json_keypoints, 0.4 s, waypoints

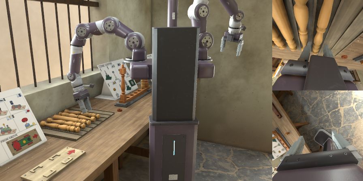R 175 -403 1213, 27 -1 -96, -71 -68 -19, 94. L 92 489 878, -14 -31 -94, 92 -40 0, 44. Base. Camera -1339 220 1378, 97 -2 -26, -3 -100 -1
{"right": {"points": [142.4, -401.6, 1328.8, 215.0, -364.5, 1223.9, 134.2, -442.0, 1202.5]}, "left": {"points": [108.5, 526.9, 990.8, 121.1, 476.2, 878.1, 62.0, 502.0, 878.3]}, "base": [0.0, 0.0, 0.000]}

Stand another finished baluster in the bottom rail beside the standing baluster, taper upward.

{"right": {"points": [142.5, -401.1, 1328.9, 215.2, -364.1, 1224.0, 134.3, -441.6, 1202.6]}, "left": {"points": [109.0, 526.0, 962.8, 121.6, 475.5, 850.0, 62.5, 501.3, 850.2]}, "base": [-0.1, 0.0, 0.000]}
